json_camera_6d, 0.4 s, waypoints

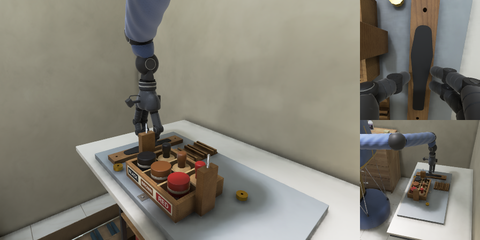R -116 63 755, -2 95 31, -65 -25 72, 36, tips 0 -30 176, 15 28 178, -15 28 178. Base. Camera 376, 3 -95 -31
{"arm": {"position": [-0.116, 0.063, 0.755], "rotation": [-0.759, 0.182, -0.626, -0.651, -0.248, 0.718], "gripper": 0.036, "thumb": [0.000, -0.030, 0.176], "index": [0.015, 0.028, 0.178], "middle": [-0.015, 0.028, 0.178]}, "base": [0.000, 0.000, 0.000]}

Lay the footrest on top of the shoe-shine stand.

{"arm": {"position": [-0.117, 0.094, 0.767], "rotation": [-0.759, 0.182, -0.626, -0.651, -0.248, 0.717], "gripper": 0.062, "thumb": [0.000, -0.043, 0.176], "index": [0.015, 0.042, 0.178], "middle": [-0.015, 0.042, 0.178]}, "base": [0.000, 0.000, 0.000]}
